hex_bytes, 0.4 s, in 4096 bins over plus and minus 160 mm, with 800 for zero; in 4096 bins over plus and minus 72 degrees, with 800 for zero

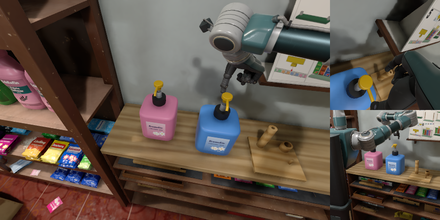R 222 309 419, 0 100 4, 89 -2 46, 46, tips 15 4 124, 15 89 126, 7 43 73, -10 41 62, -22 40 56. Base. Camera 650, 0 71 71, 100 0 0

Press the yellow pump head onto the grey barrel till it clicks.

76B78470880080080082980080080080080080080080080080180181D7FF7FE81B800800800
